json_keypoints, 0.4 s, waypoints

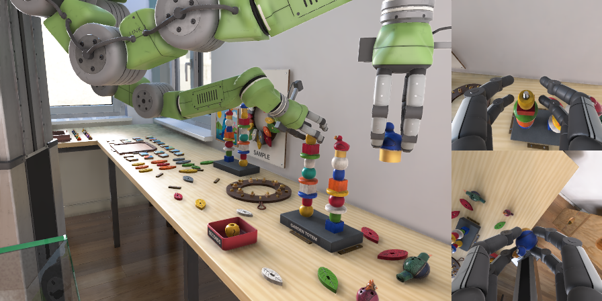R 602 -451 1108, 0 0 -100, -51 -86 0, 17, tips 19 -15 144, 18 18 145, -18 13 144, -18 -17 145. L 667 18 1039, 76 41 -50, 47 -88 0, 42, tips 18 29 146, 18 -29 147, -18 -30 147, -18 29 147. Base. Camera 325 -881 1191, 10 97 -22, 99 -11 1
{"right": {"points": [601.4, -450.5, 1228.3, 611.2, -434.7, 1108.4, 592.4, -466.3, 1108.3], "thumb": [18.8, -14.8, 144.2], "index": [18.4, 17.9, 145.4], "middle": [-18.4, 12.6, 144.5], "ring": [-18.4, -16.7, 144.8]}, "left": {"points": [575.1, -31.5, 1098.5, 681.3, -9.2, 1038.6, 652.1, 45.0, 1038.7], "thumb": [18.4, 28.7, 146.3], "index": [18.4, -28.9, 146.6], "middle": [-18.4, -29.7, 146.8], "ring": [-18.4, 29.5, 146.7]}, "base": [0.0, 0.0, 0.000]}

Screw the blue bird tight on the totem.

{"right": {"points": [607.4, -404.7, 1229.6, 613.9, -395.7, 1109.6, 601.5, -413.3, 1109.6], "thumb": [17.9, -8.9, 142.2], "index": [19.4, -0.1, 138.4], "middle": [-17.4, 7.6, 143.0], "ring": [-17.4, -1.8, 138.8]}, "left": {"points": [538.3, -42.7, 1105.3, 645.4, -25.5, 1045.3, 618.4, 30.6, 1045.5], "thumb": [18.4, 28.8, 146.0], "index": [18.4, -29.5, 146.2], "middle": [-18.4, -29.2, 146.4], "ring": [-18.4, 29.4, 146.2]}, "base": [0.1, 0.1, 0.000]}
